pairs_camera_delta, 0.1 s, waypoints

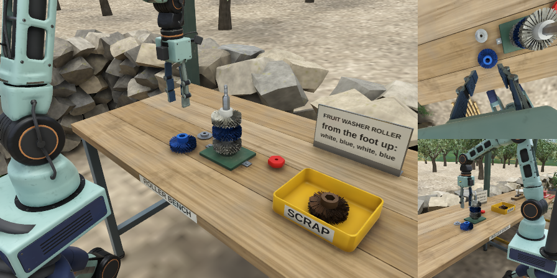R -96 -130 965, 4 88 48, 69 32 -65, 58. Base. Camera 523, -5 -88 -48

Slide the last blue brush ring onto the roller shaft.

position x=+3 y=+25 z=+13 rotation rx=+0.4 ry=+1.4 rz=+0.5 | base forward=+0 left=+0 turn_left=+0.0
